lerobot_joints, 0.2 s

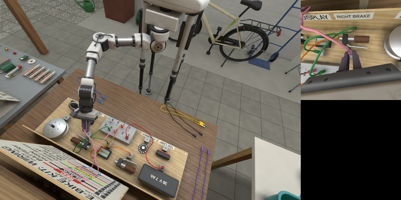R joints 63 92 -98 90 -99 49 -163, 893 -138 894, 55 14 -82, 26 -96 2, 11. Torso joints 641. Base. Camera 1041 255 1658, -54 -16 -83, -41 91 9
{"j1.pos": 62.5, "j2.pos": 91.5, "j3.pos": -97.8, "j4.pos": 90.3, "j5.pos": -98.8, "j6.pos": 48.7, "j7.pos": -163.5, "grip.pos": 10, "t1.pos": 640.8, "forward.pos": 0.0, "left.pos": 0.0, "turn_left.pos": 0.0}

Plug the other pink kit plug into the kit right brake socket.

{"j1.pos": 62.3, "j2.pos": 90.6, "j3.pos": -98.8, "j4.pos": 90.2, "j5.pos": -99.8, "j6.pos": 47.8, "j7.pos": -163.2, "grip.pos": 0, "t1.pos": 640.8, "forward.pos": 0.1, "left.pos": 0.0, "turn_left.pos": 0.0}
